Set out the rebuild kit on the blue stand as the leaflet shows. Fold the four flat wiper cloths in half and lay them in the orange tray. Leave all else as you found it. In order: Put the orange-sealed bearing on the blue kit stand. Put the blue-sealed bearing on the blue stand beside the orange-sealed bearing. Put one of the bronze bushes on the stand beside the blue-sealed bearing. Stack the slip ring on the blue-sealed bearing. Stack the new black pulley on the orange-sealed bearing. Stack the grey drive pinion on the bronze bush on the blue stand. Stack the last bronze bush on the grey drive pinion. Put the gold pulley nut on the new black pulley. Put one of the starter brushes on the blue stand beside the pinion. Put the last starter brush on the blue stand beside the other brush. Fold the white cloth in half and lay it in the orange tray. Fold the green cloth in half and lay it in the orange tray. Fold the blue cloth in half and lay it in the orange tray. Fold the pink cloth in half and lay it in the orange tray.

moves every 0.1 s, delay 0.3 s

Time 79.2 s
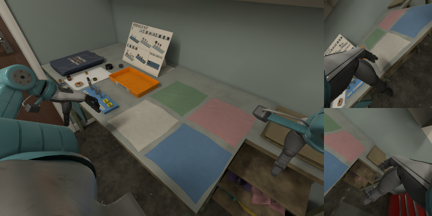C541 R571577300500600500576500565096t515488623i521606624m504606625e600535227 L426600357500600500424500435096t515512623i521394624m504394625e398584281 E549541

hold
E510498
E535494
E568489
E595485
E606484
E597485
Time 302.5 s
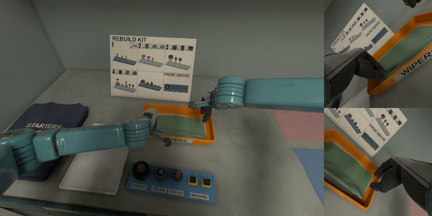C545 R541607350500600500512500599025t515527625i521566626m504567625e598537287 L492624350503597525488526404000t515461625i521449626m504451626e416579297 E507545

L500500498503500500500
L500500499503500500500
L500500499502500500500
L500500499502500499500
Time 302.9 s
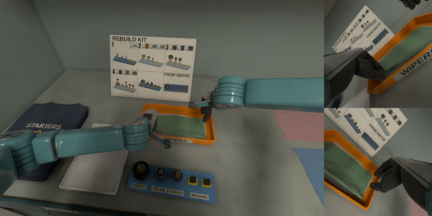C545 R541607350500600500512500599025t515527625i521566626m504567625e597537287 L491624350503596528488529405000t515461625i521449626m504451626e415580296 E507545

L500500499502500499500
L500499499502500500500
L500500499502500500500
L500500499
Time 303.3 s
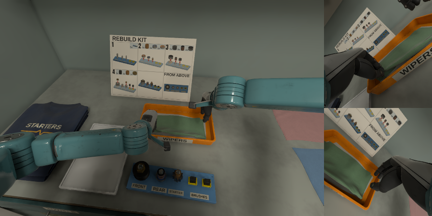C545 R541607350500600500512500599025t515527625i521566626m504567625e597537287 L491624349504595532488532406000t515461625i521449626m504451626e415581295 E507545

hold
hold
hold
hold
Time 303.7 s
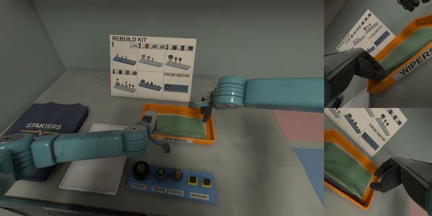C545 R541607350500600500512500599025t515527625i521566626m504567625e597537287 L492624349504594534488534407000t515461625i521449626m504451626e414581295 E507545

Lt501488496i499508497m500502498
Lt501497498i500500499m500495499
Lt500506499i500490500m500487500
Lt500510499i500487499m500486500
Lt500511500i500488499m500489500
Lt500506500i500494500
Lm500498500
hold
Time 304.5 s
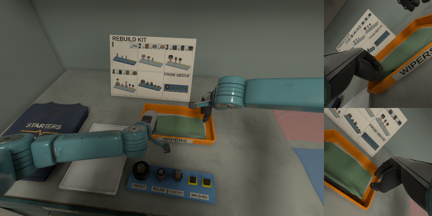C545 R541607350500600500512500599025t515527625i521566626m504567625e597537287 L492624349504594534488534407009t515465624i521441625m504440625e414581295 E507545

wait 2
L500498500
L499495500498500500500t500501501
L499490501496500501500e499490506
L499486503494500501500e500487509
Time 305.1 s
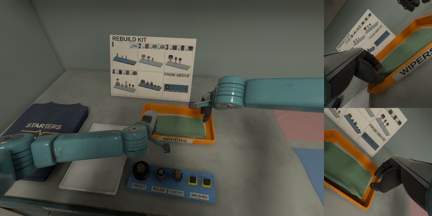C545 R541607350500600500512500599025t515527625i521566626m504567625e597537287 L492623349504594534488534407020t515471624i521435625m504435625e414581295 E507545

L499483506492500501500e501485510
L498482508490500501500
L498482511489500501500t500500499
L498484512488500501500
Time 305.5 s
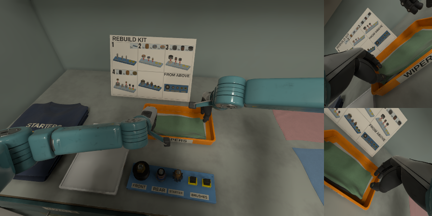C545 R541607350500600500512500599025t515527625i521566626m504567625e597537287 L491619350503596527488528405021t515472625i521435625m504435625e414578297 E507545

L498485512489500501500
L498486510491500501500
L498489509493500501500
L499492507495500501500
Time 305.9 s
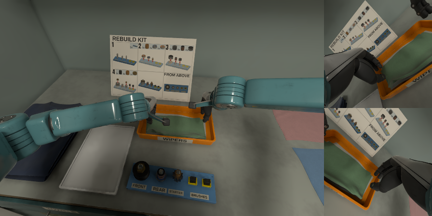C545 R541607350500600500513500599025t515527625i521566626m504567625e597537287 L490612354502599511488512401021t515471624i521435625m504435625e415572301 E507545

L499495505497500501500
L499497503498500500500
hold
hold
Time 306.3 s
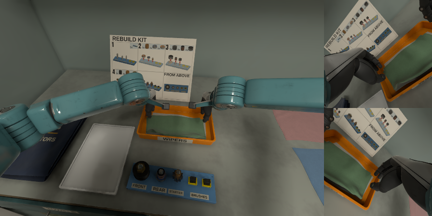C545 R541607350500600500512500599025t515527625i521566626m504567625e597537287 L490608357500600502487502401021t515472624i521435625m504435625e418567304 E507545

hold
B500498500
B499493500
L501500500 B498485500
B498478500
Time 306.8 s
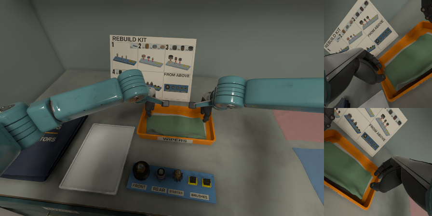C545 R541607350500600500512500599025t515527625i521566626m504567625e597537287 L489607357500600501487501401021t515472624i521435625m504435625e418567304 E507545

B497470500
B496464500
B496457500
B495452501
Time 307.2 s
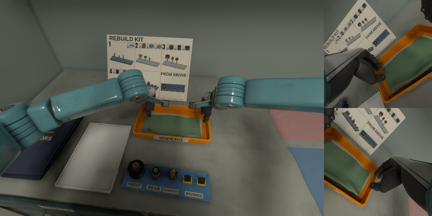C545 R541607350500600500513500599025t515527625i521566626m504567625e598537287 L489607357500600501487501401021t515472624i521435625m504435625e418567304 E507545

B494447501
B494442500
B494438500
B493435500
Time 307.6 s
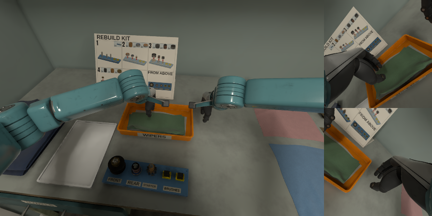C545 R541607350500600500513500599025t515527625i521566626m504567625e598537287 L489607357500600501487501401021t515472624i521435625m504435625e418567304 E507545

B493433500
B493431501
B493430501
B492430500
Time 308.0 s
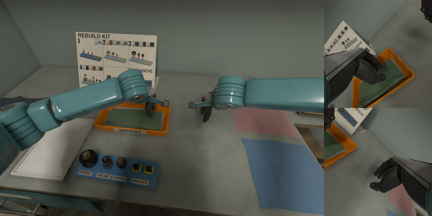C545 R541608350500600500513500599025t515527625i521566626m504567625e597537287 L489607357500600501487501401021t515472624i521435625m504435625e418567304 E507545

B492431500
B493433500
B494436500
R500500501 B494440500
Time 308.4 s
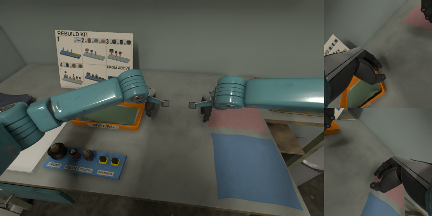C545 R541608350500600500513500599025t515527625i521566626m504567625e597537287 L489607357500600501487501401021t515472624i521435625m504435625e418567304 E507545

B494444501
B494448501
B495453500
B496459500
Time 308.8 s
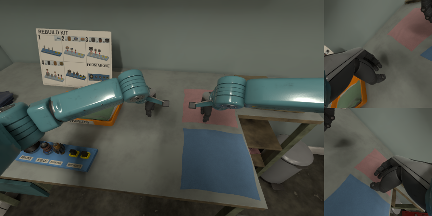C545 R541608350500600500512500599025t515527625i521566626m504567625e597537287 L489607357500600501487501401021t515472624i521435625m504435625e418567304 E507545

B497466500
B497473500
B498480500
B498487500
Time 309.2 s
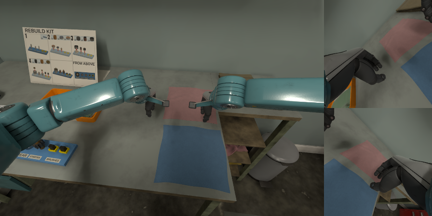C545 R541607351500600500512500599025t515527625i521566626m504567625e597537287 L489607357500600501487501401021t515472624i521435625m504435625e418567304 E507545

hold
hold
hold
hold
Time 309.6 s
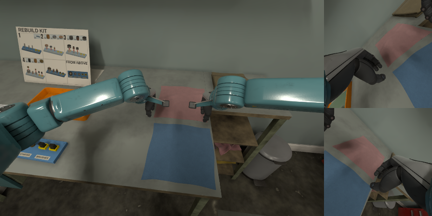C545 R541607351500600500512500599025t515527625i521566626m504567625e597537287 L489607357500600501487501401021t515472624i521435625m504435625e418567304 E507545

hold
hold
hold
R500501498t500499500i500501500m500501500 L500501498t500503500i500497500m500497500
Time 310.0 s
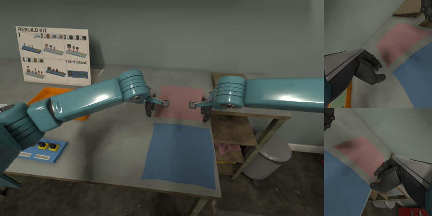C545 R541607351500600500512500599025t515527625i521566626m504567625e598537287 L489607357500600501487501401021t515472624i521435625m504435625e418567304 E507545

R501502495t500493500i500507500m500507500 L501502495t500508500i500492500m500491500
R502504490t500491500i500509500m500509500 L502504490t500510500i500490500m500490500
R502507485 L502507485
R503510479 L503510479
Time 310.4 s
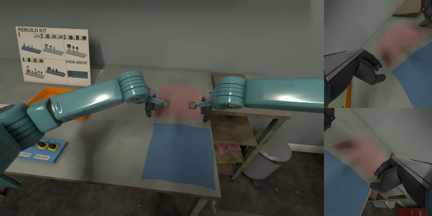C545 R541608350500600500512500599026t515527625i521567626m504567625e598537287 L489608357500600501487501401024t515473624i521434625m504434625e418567304 E507545

R504511474500501500500 L504511475
R503512472 L504512474499501500500
R503513473 L503513474
R503516475 L503516476
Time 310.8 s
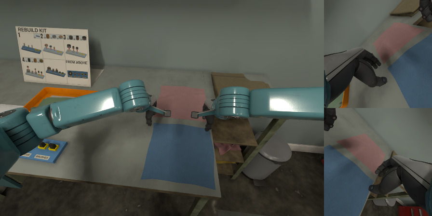C545 R542610344500600500512500599042t515519625i521575626m504576625e601539285 L490610351500600501487501401041t515481624i521425626m504425625e417569303 E507545

R503519478499501499500 L503519479
R501520482 L502520483e499508495
R500519487 L501519487
R500517491 L500516492
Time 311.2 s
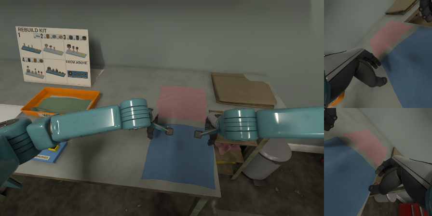C545 R544617332500600500513500599043t515518625i521576626m504576625e605542282 L492617339500600500487500401042t515482624i521425626m504425625e416574300 E507545

R500514494 L500514494
R500509497 L499510497
R500506499 L499506498
hold
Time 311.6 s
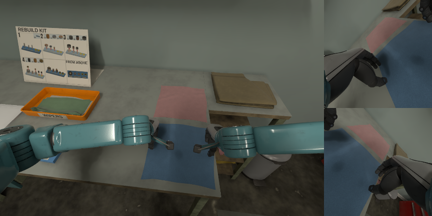C545 R544624326500600500514500599043t515518625i521576626m504576625e605547281 L492624334500600500487500401042t515482624i521425626m504425625e416577298 E507545

R500501500
hold
hold
hold
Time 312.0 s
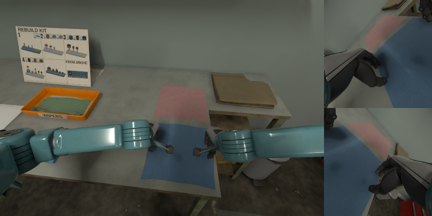C545 R544627326500600500514500599043t515518625i521576626m504576625e605549281 L492627333500600500486500401042t515482624i521425626m504425625e415579297 E507545

hold
R499500500
hold
R499500500
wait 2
R500501500 L500502500
R500503500 L500503500
R500506500 L500506500
R501508500 L500508500
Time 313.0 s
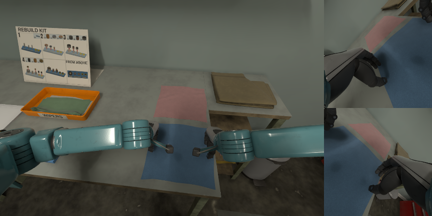C545 R544627326500600500514500599043t515518625i521576626m504576625e605549282 L492627333500600500486500401042t515482624i521425626m504425625e415579297 E507545

R501508499 L500508500
R500507499 L501507500
R500505500 L501505500
R500503500500500501500 L500503501
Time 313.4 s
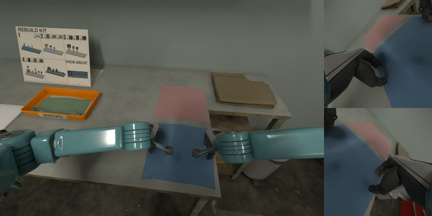C545 R544629326500600500514500599043t515518625i521576626m504576625e604550282 L492629333500600500486500401042t515482624i521425626m504425625e416580296 E507545

hold
hold
Rt500504500i500497500m500498500 Lt500497500i500502500m500502500
Rt500507500i500495500m500495500 Lt500495500i500505500m500504500
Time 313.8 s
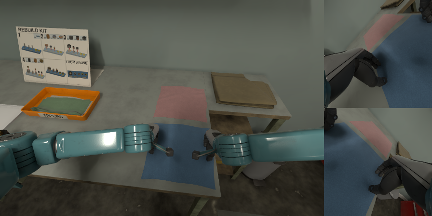C544 R544631326500600500514500599043t515518625i521575625m504576625e604551282 L492631333500600500486500401042t515482624i521425625m504425625e416581296 E507545

Ri500495500
Rt500502500i500494500m500495500 Li500505500m500504500
Ri500494499m500495500 Lt500496500i500506500m500504500
Ri500493499m500495500 Lt500496500m500504500
Rm500495500 L499503499499501501500t500496500i500501499m500504500
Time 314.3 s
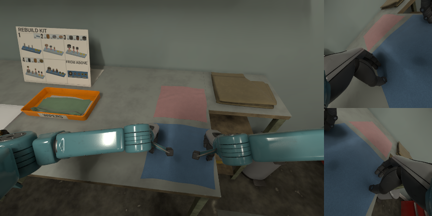C544 R544631326499600500514500599038t514519625i521572626m504571625e604551282 L492630334501600501487501401037t515480624i521427626m504429625e416581296 E507545

Ri500496500m500495500 Lt500496500m500504500
Ri500497500m500495500 L500503498499500501500t500496500m500504500
Ri500497500m500495500 Lt500496500i501500500m500504500
Ri500496501m500495500 L499503500t500496500m500504500
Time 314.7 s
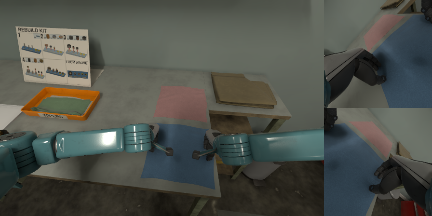C544 R544631326499600500514500599032t514519625i521566625m504566625e604551281 L492630334500600501486501401030t515476624i521427626m504434625e416581296 E507545

Rm500495500 Lt501496500m500504500
Ri500495500m500494500 Lt500495500i500499500m500504500
Ri500493499m500494499 Lt500495500m500504500
Ri500493499m500499499 Lt500494500m500504500
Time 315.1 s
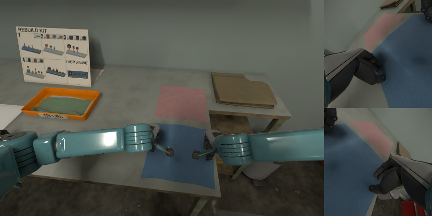C544 R544630326500600500514500599028t514519625i521562626m504562626e604551282 L492630333500600500486500401025t515473624i521428625m504438625e416581296 E507545

Ri500495500 Lt501499499m500504500
Ri500495500 Lm500505500
Ri500495500 Lm500505500
Ri500494499 Lm500505500
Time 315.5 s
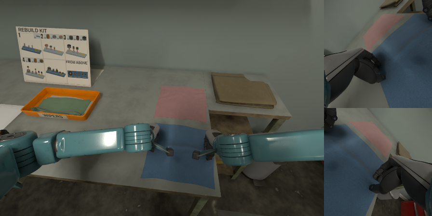C544 R544631326500600500514500599021t515520625i521555625m504558625e604551282 L492630333500600500486500401022t515472625i521427625m504443625e416580296 E507545

Rt500506499i500497499 Lt500499500m500505500
Rt501510499i500496499m500498500 Lt500498500m500500499
Rt501514498i499495498m500497499 L499503499t500494499i500503500m500501499
Rt501515498i499495498m500496499 Lt501490498i500506499m500502498
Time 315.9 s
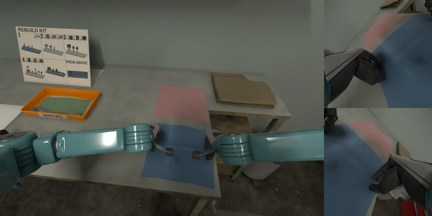C545 R544631326499600500514500599020t515520625i521550626m504559625e604551281 L492630334500600500486500401020t515473624i521427625m504448625e416580296 E507545

Rt501512497i499494497m500496499
Rt501507499 Li499507499m500502499
Lt500497499m500502500
Rm500499500 Lt499505502i500500501m500499502
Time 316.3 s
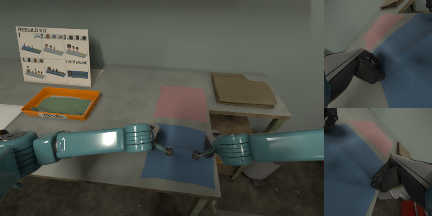C545 R544631326499600500514500599005t515531624i520546624m504556624e604551281 L492631334500600501486501401011t516466623i521428625m504450624e416581296 E507545

Rt501506498i500494498m500498500 Lt499502502i500502501m500502502
Rt501506498 Lt499501502i500503501
Rt501507498i500493497 Lt500497501i500505500m500503500
Lt500496500i500506500
